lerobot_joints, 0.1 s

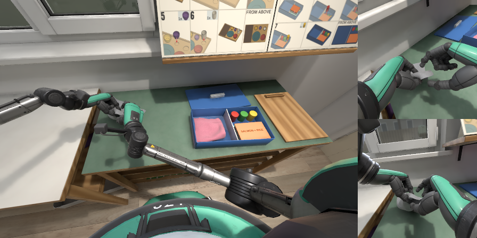R joints 23 2 -61 97 -43 -55 108, 478 176 149, 51 61 -60, 86 -35 37, 22, tips 15 21 124, 16 73 125, 6 43 74, -10 40 66, -22 39 60. L joints 64 68 -77 103 89 -38 13, 497 202 124, -15 -34 -93, -93 37 1, 0, tips 15 -41 124, 16 -55 125, 6 -45 62, -10 -43 55, -22 -42 51. Torso joints 283. Base. Head -8 49. Camera 113 -10 568, 58 -9 -81, -14 -99 1
{"right_j1.pos": 22.7, "right_j2.pos": 2.1, "right_j3.pos": -61.2, "right_j4.pos": 97.1, "right_j5.pos": -43.3, "right_j6.pos": -54.6, "right_j7.pos": 108.0, "right_grip.pos": 23, "right_thumb_x.pos": 15.2, "right_thumb_y.pos": 20.8, "right_thumb_z.pos": 124.0, "right_index_x.pos": 15.7, "right_index_y.pos": 72.8, "right_index_z.pos": 125.3, "right_middle_x.pos": 6.2, "right_middle_y.pos": 43.3, "right_middle_z.pos": 74.2, "right_ring_x.pos": -9.9, "right_ring_y.pos": 39.8, "right_ring_z.pos": 66.4, "right_little_x.pos": -21.6, "right_little_y.pos": 39.0, "right_little_z.pos": 59.8, "left_j1.pos": 64.2, "left_j2.pos": 67.6, "left_j3.pos": -76.8, "left_j4.pos": 102.7, "left_j5.pos": 89.3, "left_j6.pos": -37.7, "left_j7.pos": 12.9, "left_grip.pos": 0, "left_thumb_x.pos": 15.5, "left_thumb_y.pos": -40.6, "left_thumb_z.pos": 123.7, "left_index_x.pos": 16.2, "left_index_y.pos": -55.1, "left_index_z.pos": 124.9, "left_middle_x.pos": 6.3, "left_middle_y.pos": -45.1, "left_middle_z.pos": 62.5, "left_ring_x.pos": -9.7, "left_ring_y.pos": -43.4, "left_ring_z.pos": 55.4, "left_little_x.pos": -22.1, "left_little_y.pos": -42.0, "left_little_z.pos": 50.8, "t1.pos": 282.9, "forward.pos": 0.0, "left.pos": 0.0, "turn_left.pos": 0.0, "pan.pos": -8.0, "tilt.pos": 49.0}

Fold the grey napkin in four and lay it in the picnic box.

{"right_j1.pos": 22.7, "right_j2.pos": 2.1, "right_j3.pos": -61.2, "right_j4.pos": 97.1, "right_j5.pos": -43.3, "right_j6.pos": -54.5, "right_j7.pos": 108.0, "right_grip.pos": 23, "right_thumb_x.pos": 15.1, "right_thumb_y.pos": 21.4, "right_thumb_z.pos": 124.1, "right_index_x.pos": 15.6, "right_index_y.pos": 72.8, "right_index_z.pos": 125.3, "right_middle_x.pos": 6.1, "right_middle_y.pos": 43.1, "right_middle_z.pos": 74.5, "right_ring_x.pos": -9.9, "right_ring_y.pos": 39.8, "right_ring_z.pos": 66.5, "right_little_x.pos": -21.4, "right_little_y.pos": 39.1, "right_little_z.pos": 60.0, "left_j1.pos": 64.2, "left_j2.pos": 67.6, "left_j3.pos": -76.8, "left_j4.pos": 102.7, "left_j5.pos": 89.4, "left_j6.pos": -37.7, "left_j7.pos": 12.8, "left_grip.pos": 0, "left_thumb_x.pos": 15.5, "left_thumb_y.pos": -46.4, "left_thumb_z.pos": 121.4, "left_index_x.pos": 17.2, "left_index_y.pos": -47.6, "left_index_z.pos": 122.7, "left_middle_x.pos": 6.3, "left_middle_y.pos": -44.9, "left_middle_z.pos": 62.6, "left_ring_x.pos": -9.8, "left_ring_y.pos": -43.6, "left_ring_z.pos": 55.2, "left_little_x.pos": -21.5, "left_little_y.pos": -41.3, "left_little_z.pos": 51.1, "t1.pos": 282.9, "forward.pos": 0.0, "left.pos": 0.1, "turn_left.pos": 0.0, "pan.pos": -8.2, "tilt.pos": 48.9}
